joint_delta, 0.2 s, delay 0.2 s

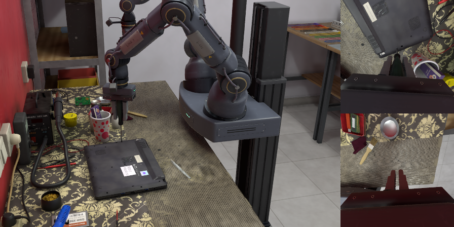R joints 0 3 -23 111 -20 59 -13, 341 -378 232, 0 0 -100, 0 -100 0, 8. L joints -7 41 15 103 -38 51 113, 445 87 127, 0 1 -100, 91 -42 0, 26. Torso joints 498. Base. Camera 588 1452 747, -22 -89 -41, -97 23 1

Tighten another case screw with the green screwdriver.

R499499501499500502501501 L581523605508416531047474 B500500500
